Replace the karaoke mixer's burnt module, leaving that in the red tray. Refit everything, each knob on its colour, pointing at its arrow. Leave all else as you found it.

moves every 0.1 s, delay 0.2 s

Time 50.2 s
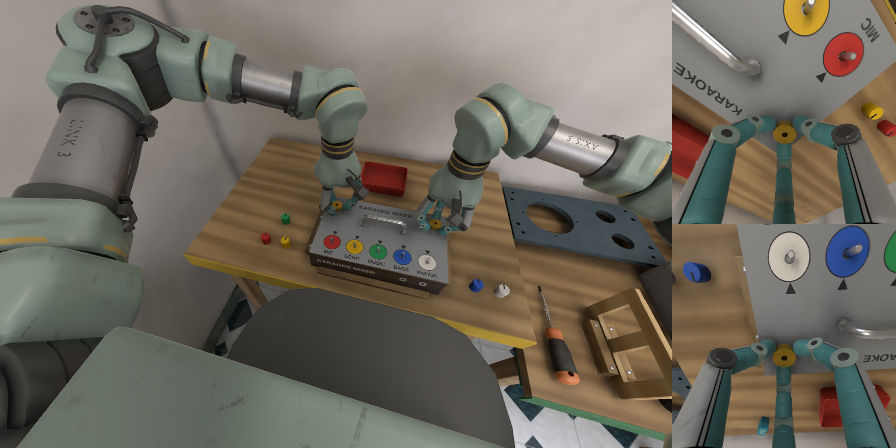C552 R558604338500600500437500578024t500481647i518510647m483510647e615551297 L504604352500600500444500417023t500520647i516491647m483490647e437527341

R499499499500462500500t500512493i486492492m515491491 L499499499500462500500t500488496i489507493m511506494
R499498499501446500500t500516492i482489489m519489488 L499499499500446500500t500484494i483510490m516509490
R500498499501436500500 L499498499500437500500t500486494i483509490
R500497499500432500500 L499498499500432500500m515510491
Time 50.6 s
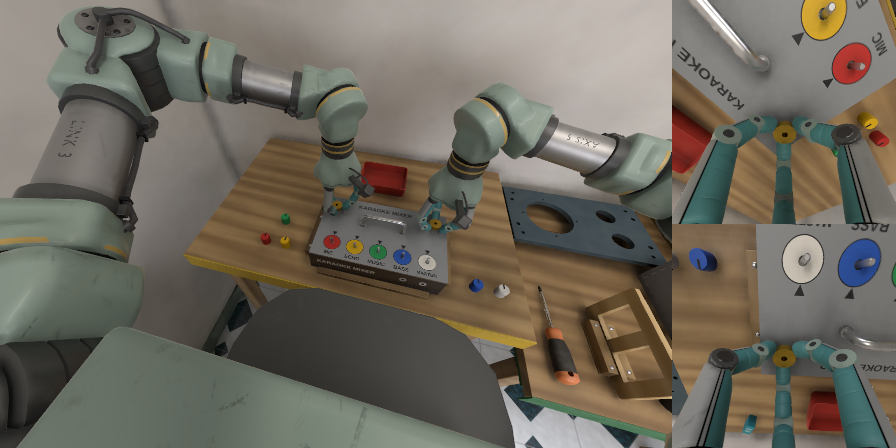C552 R558604338500600499420500560020t500482646i515510646m484508646e615550297 L504604352500600500466500406020t500519646i515492647m484491647e437528341

R500497499500431500500m519492490 L500498499500431500500t500486493i482510489m516511490
R499497499500431500500t500514493 L500498499501430500500t500485493i480511488m517512489e499516503
R499497499500430500500 L500498499501430500500
R499497499500430500500i485488491 L500498499501430500500
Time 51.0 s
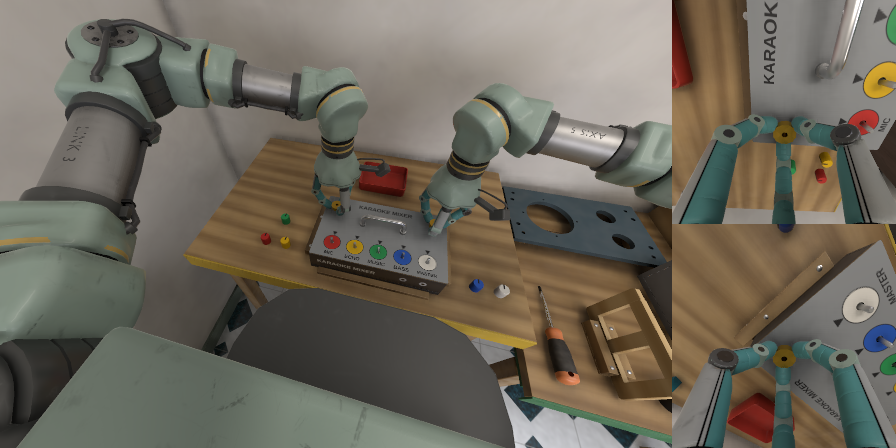C552 R558604338500600500401500483020t500483646i515510646m484508646e615545296 L504604352500600499544500410019t500518646i515492647m485491646e436531342

R499498499500430500500 L500498499500431500500
R500498499500431501500 L500498499500431500500
R500497499500431500500 L500498499501431500500
R500497499500431500500 L500498499501430500500
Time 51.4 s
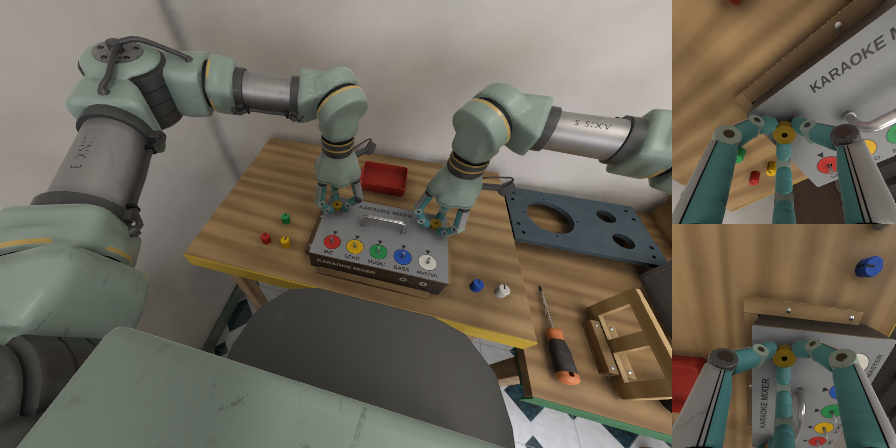C552 R558604338500600500447500415020t500483646i516509646m485509646e614539296 L504604352500600500596500473019t500518646i515492647m485491646e435535342

R500497498500430500500 L500498499501430500500
R500498499500430501500 L500498499500430500500
R500498499500431501500 L500498499500431500500
R500498499500431500500 L500498499500431500500
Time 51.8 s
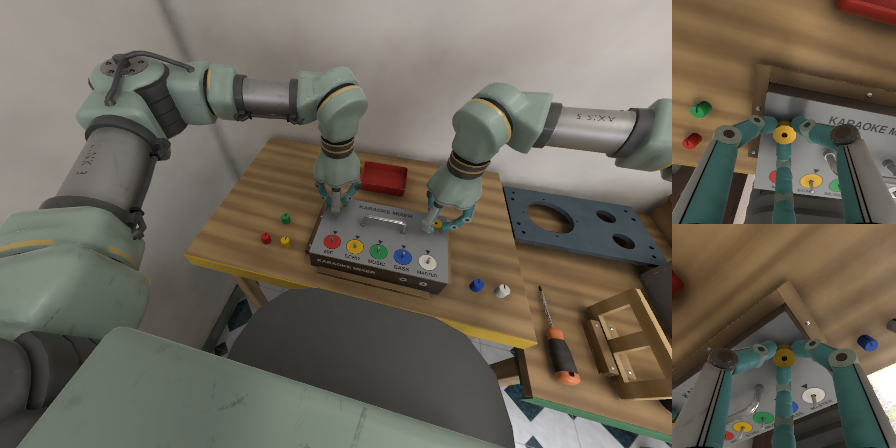C552 R558604338500600500528500404020t500483646i516509646m485509646e614535296 L504604352500600500584500554019t500518646i515491647m484491646e435540343

R500497499501431500500 L500498500501431500500
R500497499501430500500 L500498500501430500500
R500497499500430500500 L501498500500430500500
R500497499500430500500 L501498500500430500500
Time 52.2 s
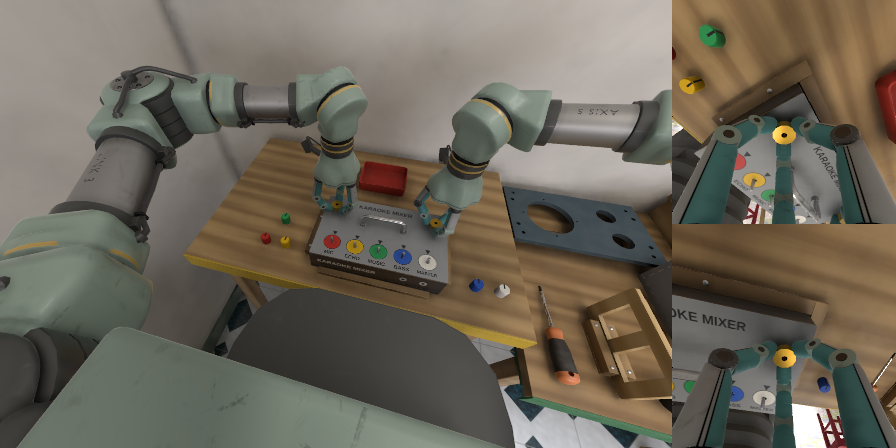C552 R558604338500600500590500456020t500483646i516509646m485509646e613531296 L504604352500600500516500599019t500518646i515491647m485490646e434545343

R500497499500431500500 L500498500500431500500
R500497499500431500500 L500498500501431500500m517513489
R500497499500431500500 L500498500501431500500
R500497499500430500500 L500498500501430500500
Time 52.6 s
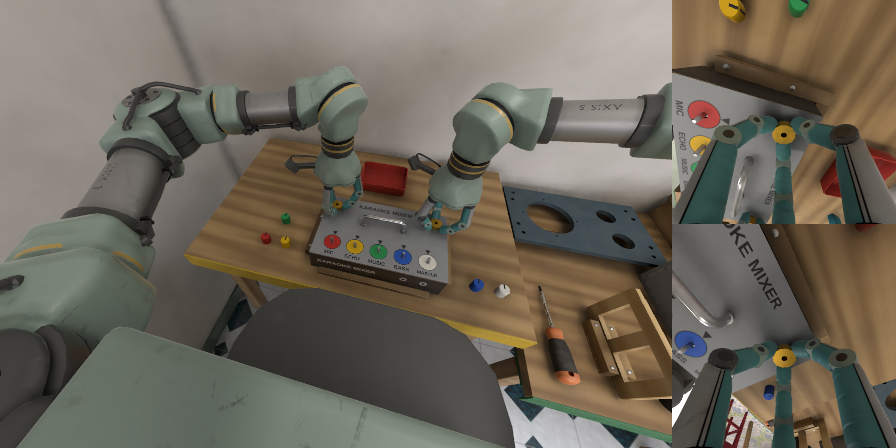C552 R558604338500600500593500538020t500483646i516509646m485509646e612527295 L504604352500600500437500578019t500517646i515491647m485490646e435550344

R500497499500430500500 L500498500500430500500
R500497499500430500500 L500498500500430500500
R500497499500436500500 L500498500500436500500
R499497499500445500500 L500498500501445500500
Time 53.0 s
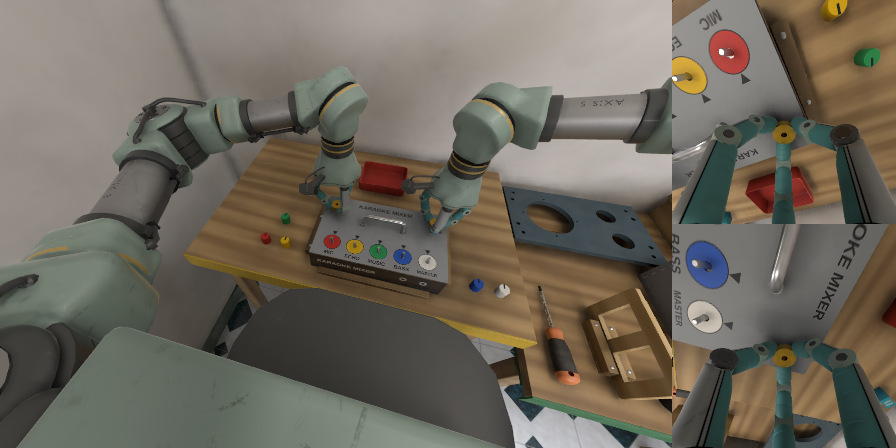C552 R558604338500600500533500594020t500483646i516509646m485509646e611525295 L504604352500600500400500505019t500518646i515492647m485491646e435556344

R499497499500461500500 L500497500501461500500
R499497499500478500500 L500498499501478500500
L499498499500492500500
hold
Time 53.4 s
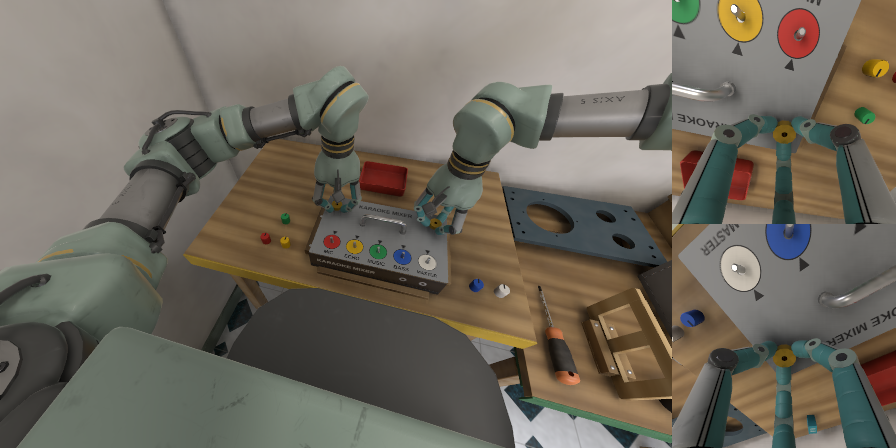C552 R558604338500600500472500596020t500483646i516509646m485509646e610523295 L504604352500600500416500446019t500518647i515492647m485491646e437562343

hold
Rt500511495i487491493m514493493 L500497499t500489495i484508491m512510492
R499496499500503500500t500504499i495497498m505497498 L500497499501502500500t500496499i494503498m504504498
R499497499500514500500t500499500i501500500m499500500 L499497499500514500500t500501500i501500500m499500500
R499498499500529500500t500498500i502501500m498501500 L499498500500529500500t500502500i502499500m499499500
